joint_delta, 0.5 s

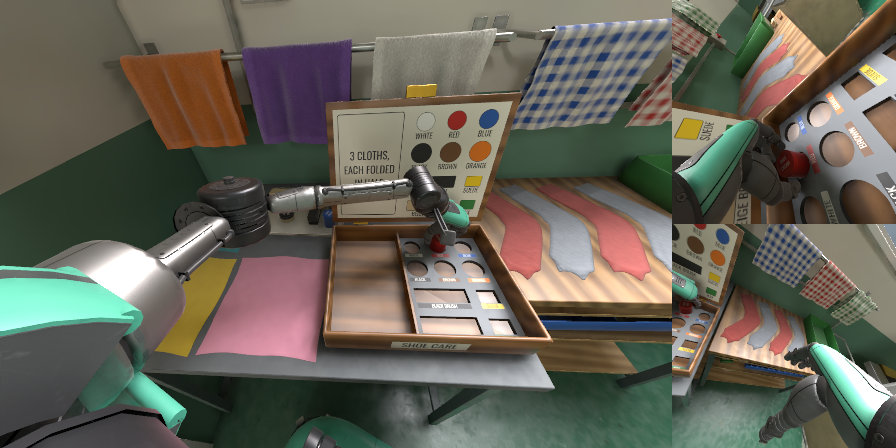R joints 50 113 -17 122 105 -69 24, 404 -377 340, 0 0 -100, 100 0 0, 96, tips 15 -12 123, 21 106 124, 4 106 125, -13 107 122, -28 104 102. L joints 81 24 -83 80 61 -50 0, 609 -9 53, 20 13 -97, -55 83 0, 33, tips 15 -14 124, 15 -80 125, 6 -43 74, -10 -40 65, -21 -39 59. Torso joints 233. Base. Head 26 35. Camera 139 38 490, 65 36 -68, 43 -90 -6

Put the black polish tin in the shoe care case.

R500500501500500500501500 L523538520573499447547501t500500500i500500500m500500500r500500500l500500500 B500500500
